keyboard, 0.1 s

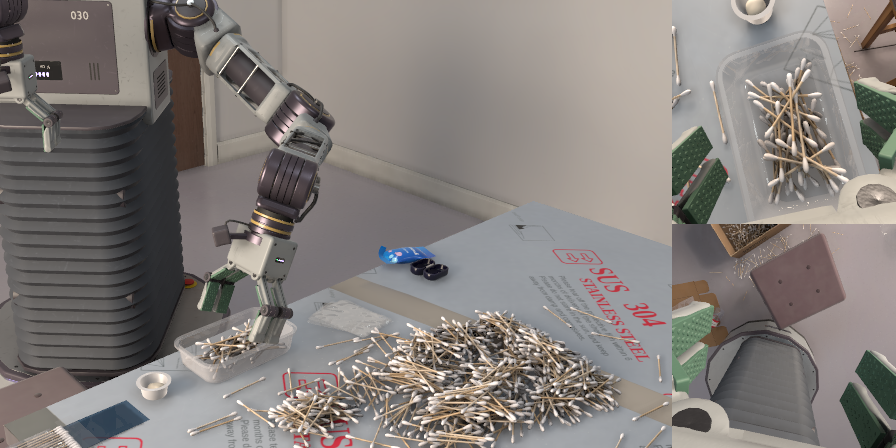R -521 453 1355, 0 100 0, -100 0 3, 112. L -138 645 1110, -32 90 -30, -68 0 73, 112. Camera 699, 1 40 92, 100 -1 0

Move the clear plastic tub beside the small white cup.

L> d7 r16 w10
